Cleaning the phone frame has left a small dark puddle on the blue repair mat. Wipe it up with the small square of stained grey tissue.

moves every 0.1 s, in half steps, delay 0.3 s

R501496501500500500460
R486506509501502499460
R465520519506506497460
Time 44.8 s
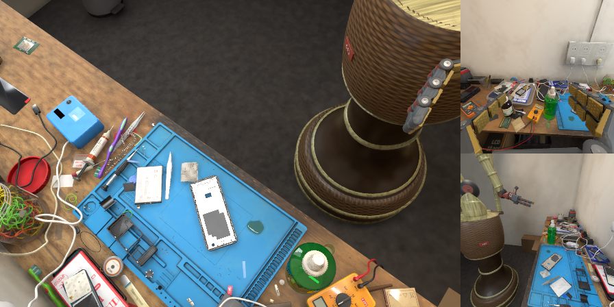C564 R563596290443529424419494559132e601484393

R440536531510510496500
R419546538513514496500
R408554544514518494500
R405554544514518494460
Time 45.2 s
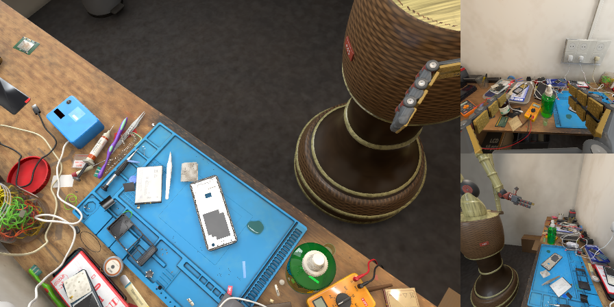C564 R556600293441533427421494561131e600485392

R406554543514518494460
R408556544515518493460
R409556543515518493460
R409554543514518494465
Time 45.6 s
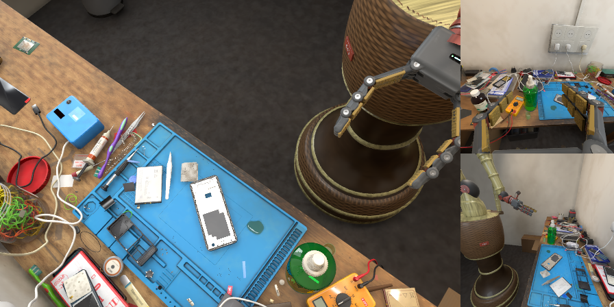C564 R536612301435542437428491568100e595488386

R408556544514518494500
R408556544514518494500
R407556541515518495500
R409556540515516495500
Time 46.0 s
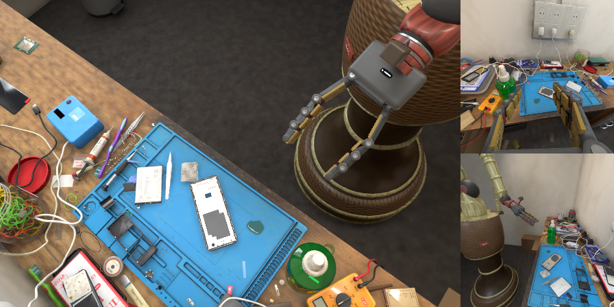C564 R517624309431551449435487575063e586492378

R409556540514516494500
R410556541514516494500
R410558539514516494500
R412560537513516496500
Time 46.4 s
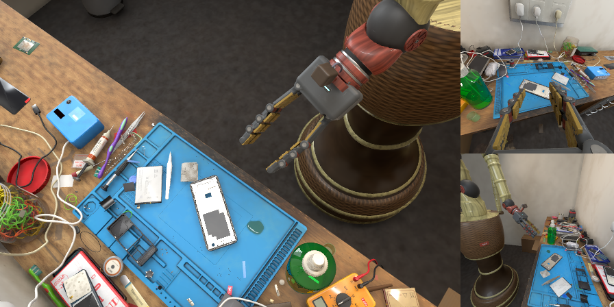C564 R498636317429559462443482580056e573499372

R412562534513516496500
R413564533513514496500
R423560526511512497500
R441554518507508498500
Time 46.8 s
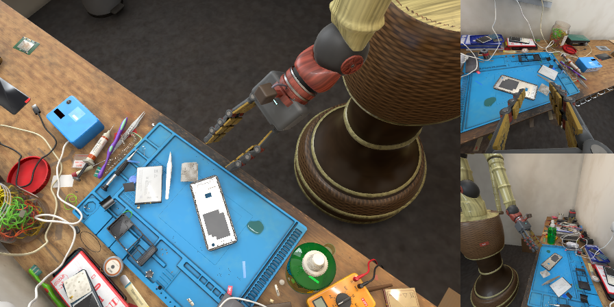C564 R479650324428565476450476584056e559508366

R465534511503506500500
R487512504
hold
R503494500
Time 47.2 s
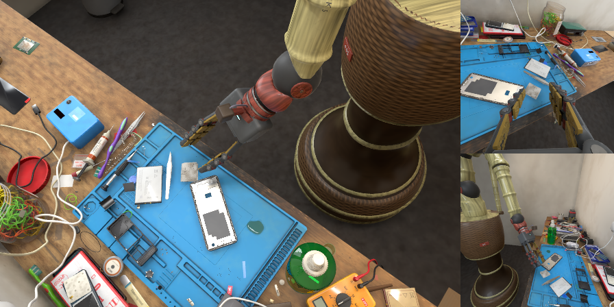C564 R465661328428568484455473585056e547517363

hold
hold
hold
R501494501
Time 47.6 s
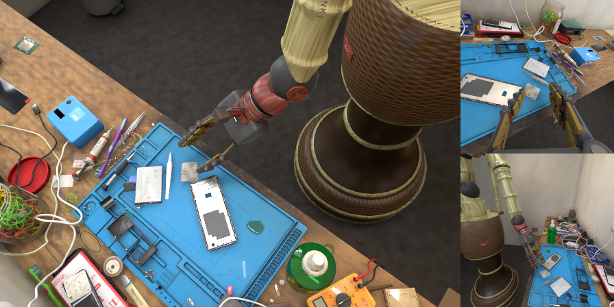C564 R465661328428567484456473585056e547518362

hold
hold
hold
R493504496500500500470
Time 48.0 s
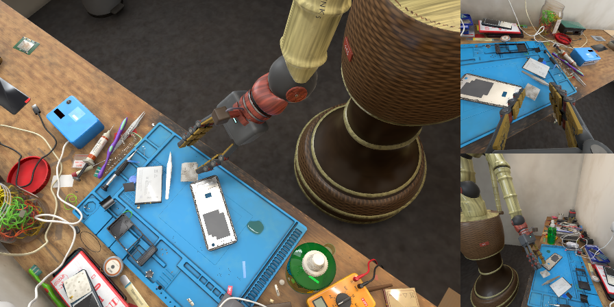C564 R465661328428567484456473585056e547518362

R484512490
R481520488501498501500
R486520489
R490516490
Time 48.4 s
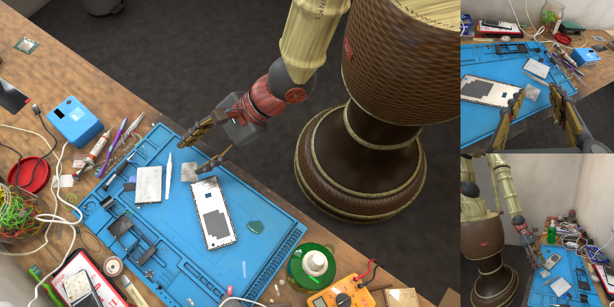C564 R463663326428568484456473585056e546519361

R490514493500500500500
R493514496
R494514497
R496512499
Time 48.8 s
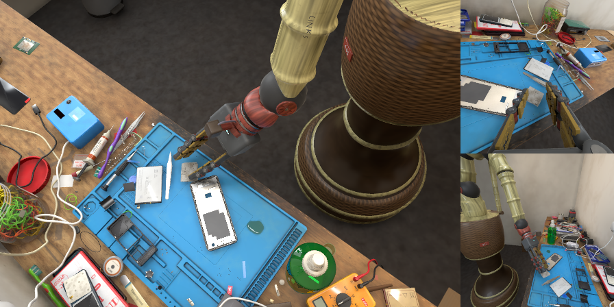C564 R461667324428567484455472585032e543524359

R499510501
R501504501
hold
hold
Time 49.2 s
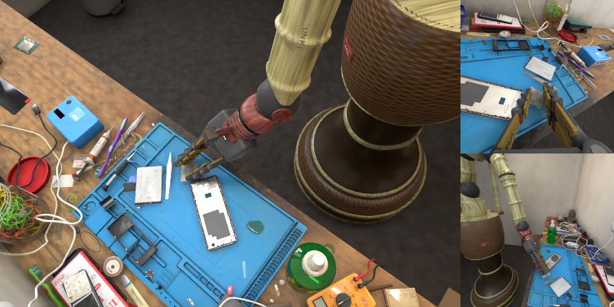C564 R459671324428568484455472585026e541527358

hold
hold
hold
hold
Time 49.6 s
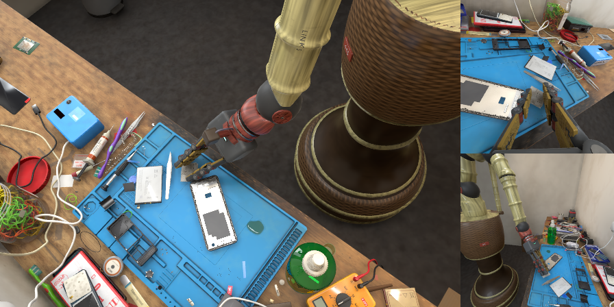C564 R459671323428567484455472585026e541527358

hold
R503496503
hold
hold
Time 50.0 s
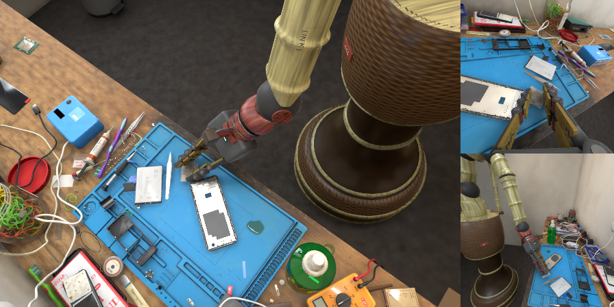C564 R459671323428568484455472585026e541527358

hold
hold
R500498503
R500500503
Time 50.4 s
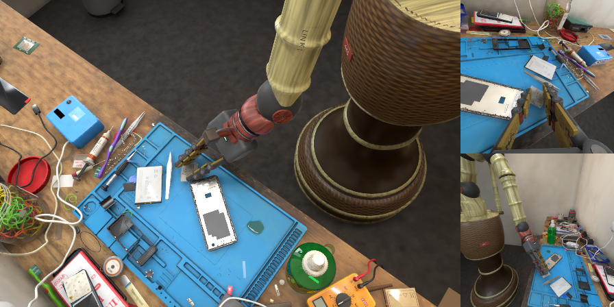C564 R460671324428567484455472585026e541527358

hold
hold
hold
R501498501500500500495
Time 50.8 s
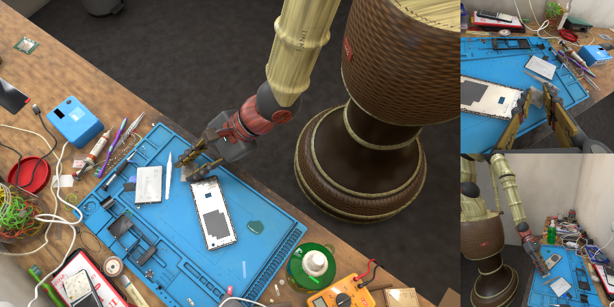C564 R459671324428567484455472585026e541528358

hold
hold
R503496503
hold
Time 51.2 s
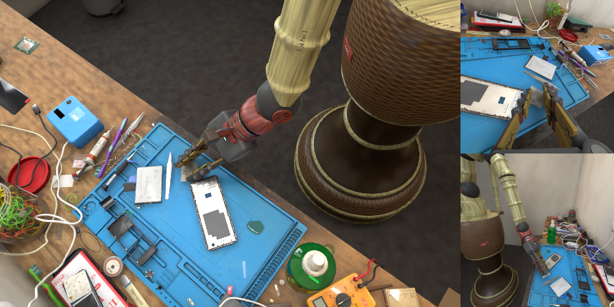C564 R459671323428567484455472585026e541528358

hold
hold
hold
hold
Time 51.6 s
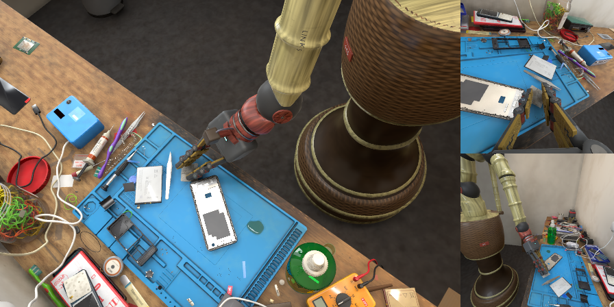C564 R460671324428568484455472585021e541527358

hold
hold
hold
hold
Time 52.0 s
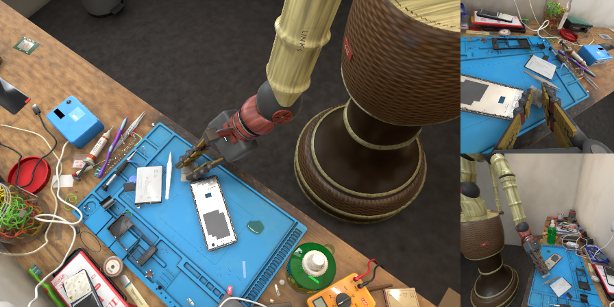C564 R460671324428568484455472585021e541527358

hold
hold
hold
hold
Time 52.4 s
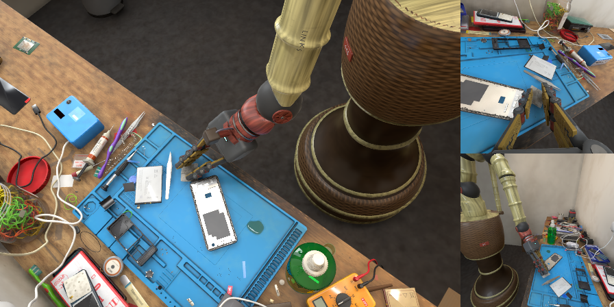C564 R460671324428568484455472585021e541527358

hold
hold
hold
hold
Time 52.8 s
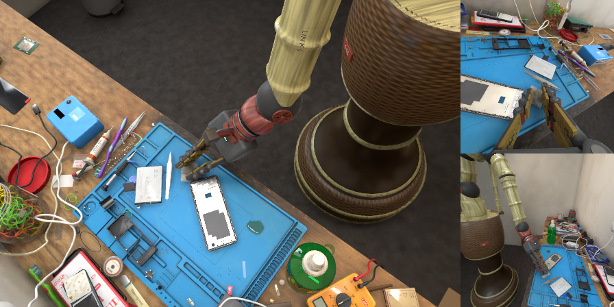C564 R460671324428568484455472585021e541527358

hold
hold
hold
hold
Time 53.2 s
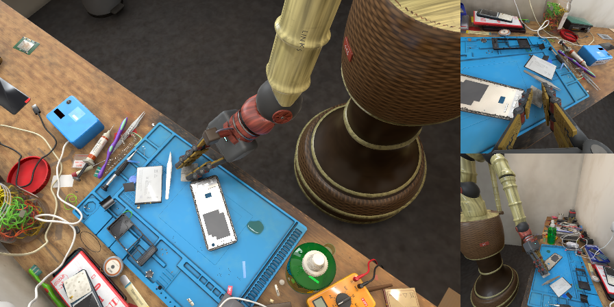C564 R460671324428568484455472585021e541527358

hold
hold
hold
hold
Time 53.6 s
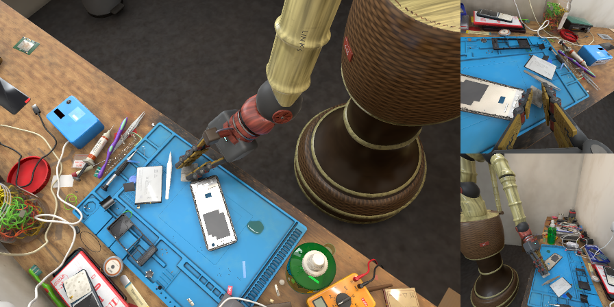C564 R460671324428568484455472585021e541527358

hold
hold
hold
hold
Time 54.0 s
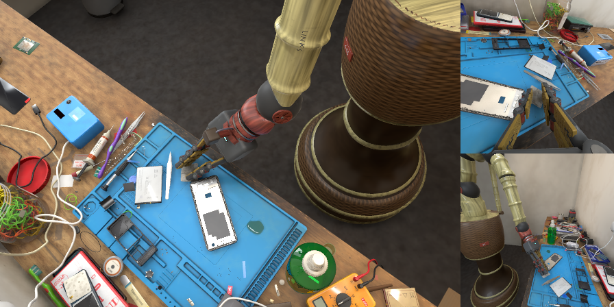C564 R460671324428568484455472585021e541527358

hold
hold
hold
hold
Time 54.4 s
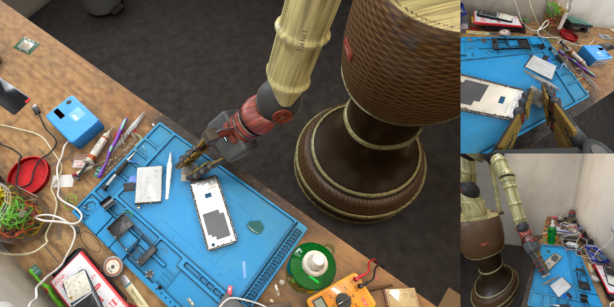C564 R460671324428568484455472585021e541527358

hold
hold
hold
hold
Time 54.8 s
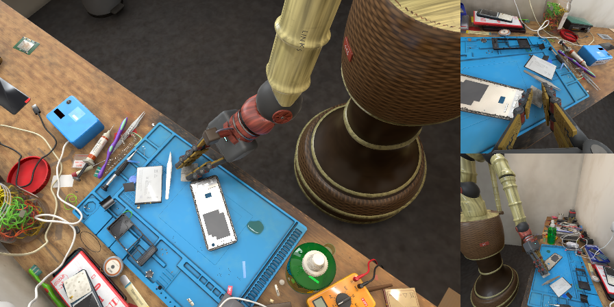C564 R460671324428568484455472585021e541527358

hold
hold
hold
hold
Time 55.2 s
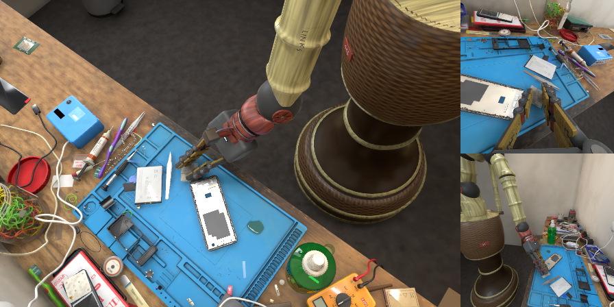C564 R460671324428568484455472585021e541527358

hold
hold
hold
hold
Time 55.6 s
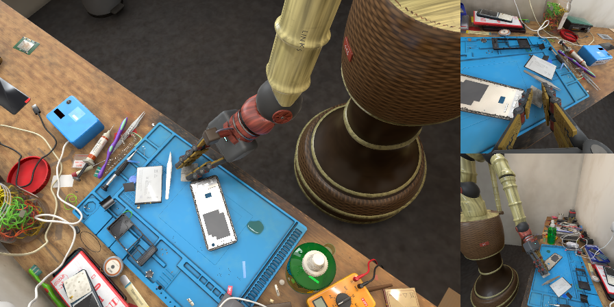C564 R460671324428568484455472585021e541527358

hold
R501496501500498500496
R501496501504496501500
R501496501507494501490
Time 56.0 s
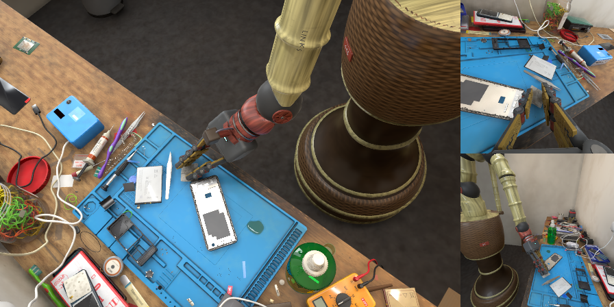C564 R460671324428568484455472585021e541527358

R501498499510492501490
R501498499511490503490
R503498500513488504500
R503498500513486504494
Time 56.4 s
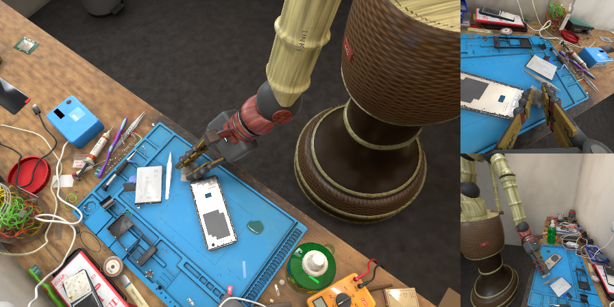C564 R460671323428568484452468582016e541527357

R503496500516484504494
R503498500518482504494
R501498499521480504500
R501498499521478504500
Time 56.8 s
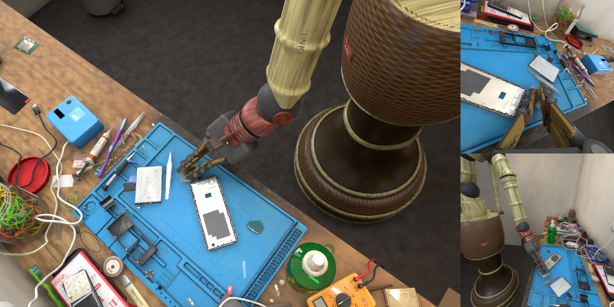C564 R460671323428567484445459573008e540527357

R503496500516484504500
hold
hold
R501494501500500500500
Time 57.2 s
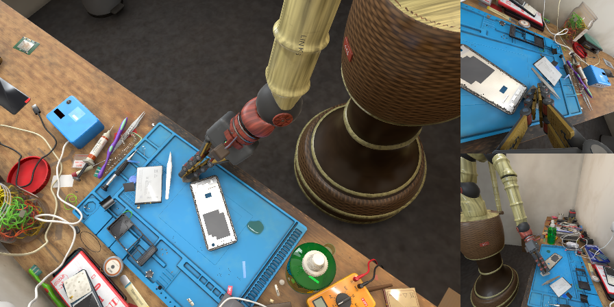C564 R460672322428568484438448558002e540527356

R501486501
R501474501
R503454500
R503440500
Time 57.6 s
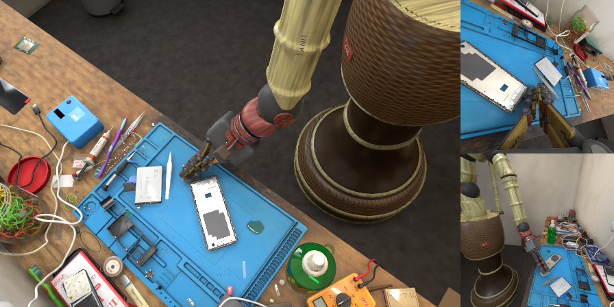C564 R460671322428567484438447558002e540526356

R507432496
R510440496
R507460496
hold
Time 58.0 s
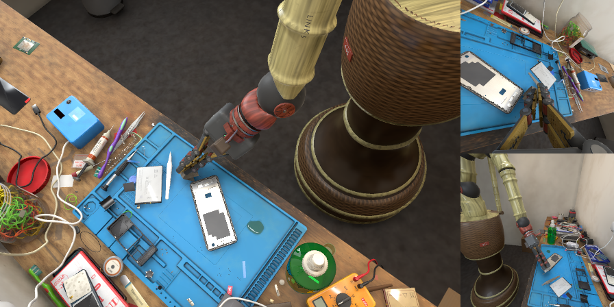C564 R461661322428567484438447558002e544518358

hold
hold
hold
hold
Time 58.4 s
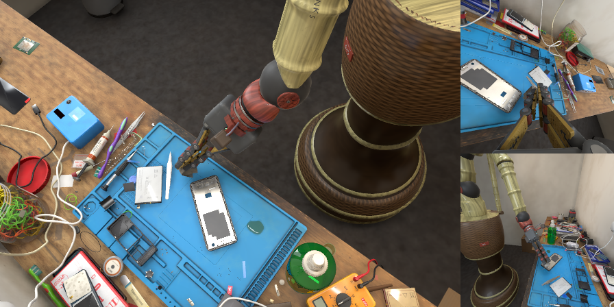C564 R461656321428568484438447558002e545514359

hold
hold
R501496501
hold
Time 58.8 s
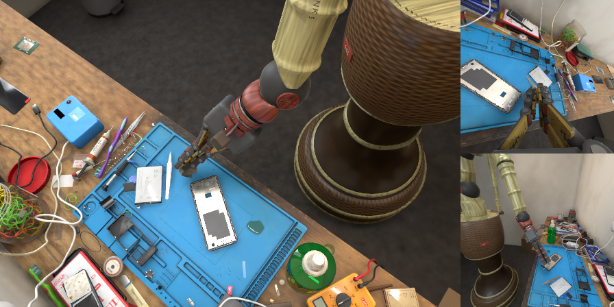C564 R461656321428568484438447558002e546514359

hold
R520492488500494500500
R539486471500488500500
R563484452500482500500
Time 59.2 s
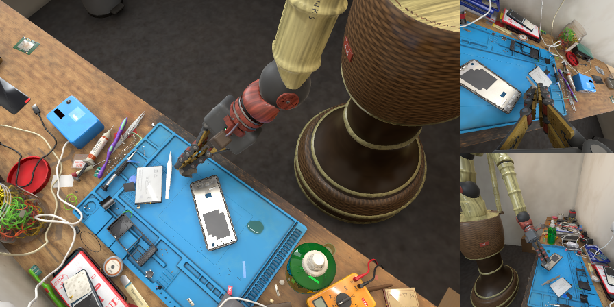C564 R461656321428568484438447558002e546514359

R574488443501478499500
R579492435501474499500
R579496435501474499500
R579498435499474499500
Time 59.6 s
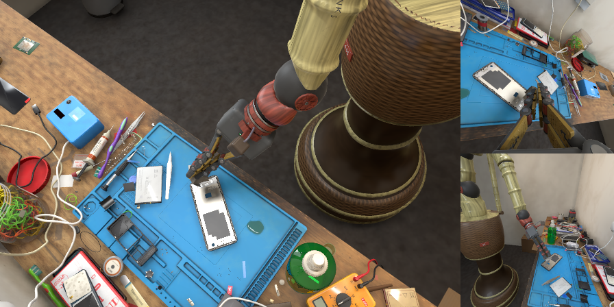C564 R472654312430568476432447550002e552511357

R579506438499474499500
R577520441500476497500
R568536446500478497500
R547554462499484499500
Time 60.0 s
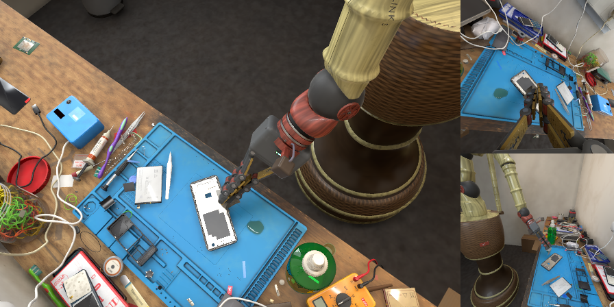C564 R488654299436568465424447537002e559511353

R528564482499490499500
R510554496
R504538501
R501518504
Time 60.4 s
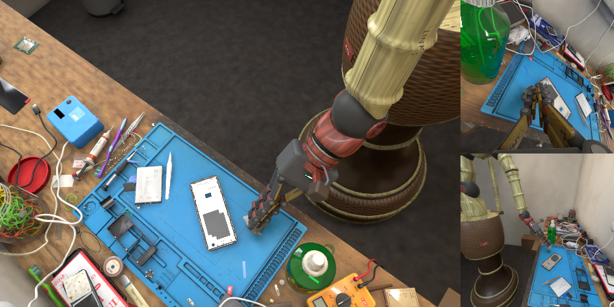C564 R498665290440569459420447528002e560518346

R503504503
hold
hold
hold
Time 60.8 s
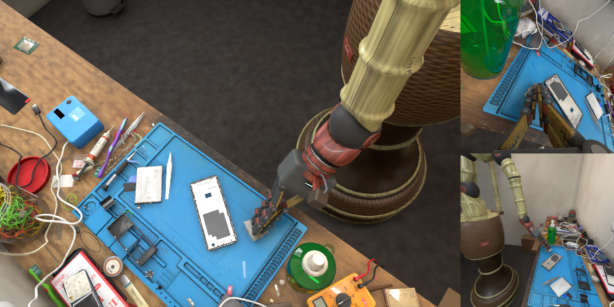C564 R499670290441569458419448528002e559523345

hold
hold
R500498500
R501498499
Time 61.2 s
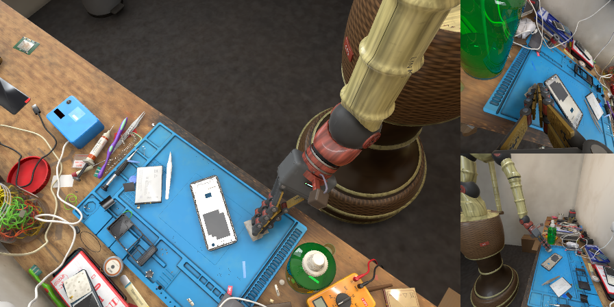C564 R499670290441569458419448528002e558523345

R503498497
R504496499
R506496500
R506496503
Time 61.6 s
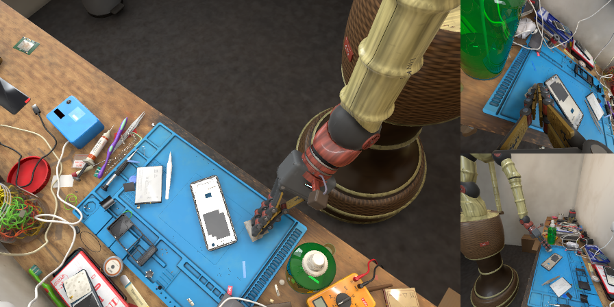C564 R499671289441569458419448528002e559523344

R504496507
R502496510
R497496511
R495496511
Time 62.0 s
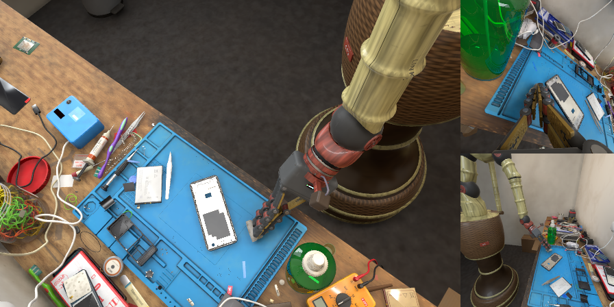C564 R499671289441569458419448528002e559523344

R493498510
R493498510
R494496503
R497496497
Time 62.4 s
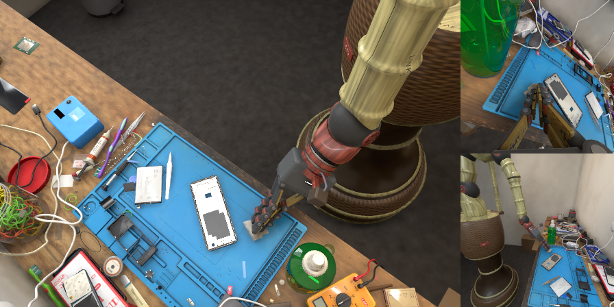C564 R498671291441569458419448528002e558523345

R503496489
R508496486
R512494484
R515496487
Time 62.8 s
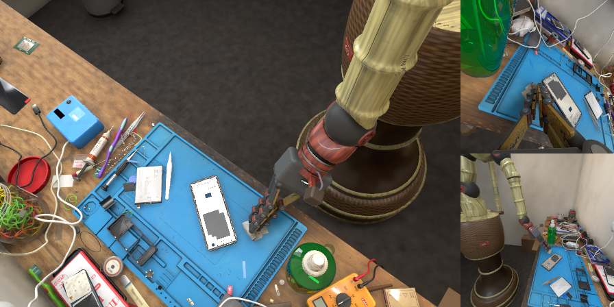C564 R497671291441569458419448528002e557524345

R515496490
R514496494
R511496503
R506496511
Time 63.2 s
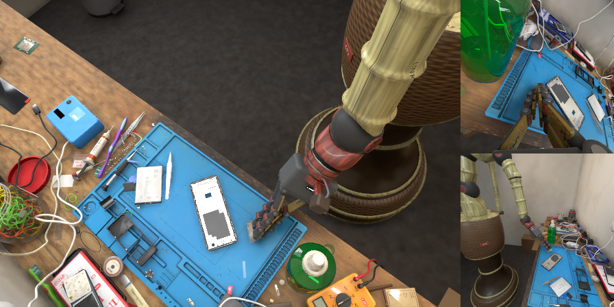C564 R500671287441569458419448528002e559524343

R498496517
R489496523
R484498526
R482498524
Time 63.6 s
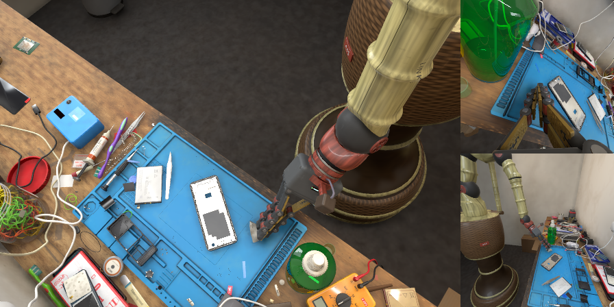C564 R501671288441569458419448528002e560523343

R483496517
R487496510
R492496500
R498496490
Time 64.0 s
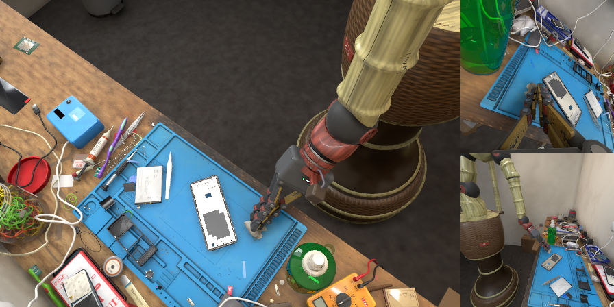C564 R497671293441569458419448528002e557523346

R505496480
R512496476
R516496474
R519496477
